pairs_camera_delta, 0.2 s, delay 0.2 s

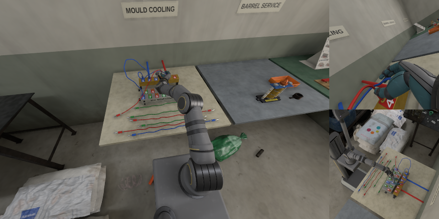R -9 -292 880, -43 -56 71, 90 -34 27, 23, tips 13 22 105, 20 56 105, 6 57 105. Base. Head -9 52. Camera 674, 0 -62 -78

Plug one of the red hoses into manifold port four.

position x=-3 y=-5 z=-13 rotation rx=+0.3 ry=+0.0 rz=+0.1 grip=-5 thumb thumb_x=+0 thumb_y=+6 thumb_z=-1 index index_x=+0 index_y=-2 index_z=+0 middle middle_x=+0 middle_y=-2 middle_z=+0 | base forward=+0 left=+0 turn_left=+0.0
